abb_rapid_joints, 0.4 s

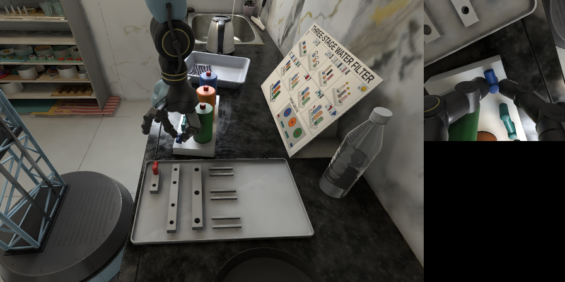R joints 18 60 5 114 -27 8 -136, 587 -113 67, -2 2 -100, -85 52 3, 8, tips 0 -18 175, 30 95 176, 0 14 178, -30 95 176. Torso joints 765. Base. Camera 618 -618 516, 9 72 -69, 99 -10 3
MoveAbsJ [17.5,60.0,5.5,114.2,-27.1,8.1,-136.4], vmax, fine, tool0;
g_MoveTo 8.3;
Set_thumb [0.0,-17.7,175.0];
Set_index [30.3,94.8,176.4];
Set_middle [0.0,13.9,178.0];
Set_ring [-30.3,95.2,175.9];
Set_torso [764.9];
Set_base [0.0,0.0,0.0];

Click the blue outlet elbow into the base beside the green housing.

MoveAbsJ [18.4,60.6,6.5,112.9,-27.1,10.4,-136.8], vmax, fine, tool0;
g_MoveTo 0.0;
Set_thumb [0.0,-0.8,168.1];
Set_index [30.3,95.4,175.7];
Set_middle [0.0,-13.6,164.6];
Set_ring [-30.3,95.6,175.6];
